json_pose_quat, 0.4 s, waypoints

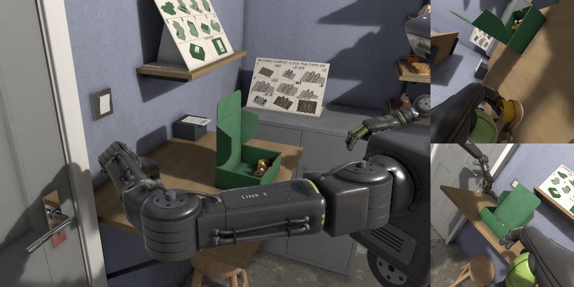R 347 -239 1053, 18 29 -94, 54 77 34, 72, tips 15 3 124, 24 90 126, 6 90 125, -10 40 66, -22 39 59. L 545 432 1003, 37 4 -93, -47 87 -15, 31, tips 12 -20 124, 24 -66 125, 7 -64 125, -10 -43 56, -22 -42 51. Base. Camera -252 689 1515, 78 -48 -41, -52 -86 1
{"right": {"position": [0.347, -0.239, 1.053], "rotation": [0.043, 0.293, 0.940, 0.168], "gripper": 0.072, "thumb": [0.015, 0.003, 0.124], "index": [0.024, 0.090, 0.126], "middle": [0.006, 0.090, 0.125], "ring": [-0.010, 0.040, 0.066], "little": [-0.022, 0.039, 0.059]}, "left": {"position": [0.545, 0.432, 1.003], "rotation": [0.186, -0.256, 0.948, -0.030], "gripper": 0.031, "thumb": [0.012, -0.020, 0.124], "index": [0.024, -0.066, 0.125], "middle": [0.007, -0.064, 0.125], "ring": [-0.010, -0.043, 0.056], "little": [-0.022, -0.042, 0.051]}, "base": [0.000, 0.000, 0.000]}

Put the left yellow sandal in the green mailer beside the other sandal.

{"right": {"position": [0.348, -0.240, 1.053], "ring": [-0.010, 0.040, 0.067], "little": [-0.021, 0.039, 0.060]}, "left": {"position": [0.501, 0.390, 1.014], "rotation": [0.156, -0.265, 0.950, -0.058], "gripper": 0.016, "thumb": [0.015, -0.041, 0.119], "index": [0.022, -0.055, 0.122], "middle": [0.006, -0.056, 0.121], "little": [-0.021, -0.041, 0.052]}}
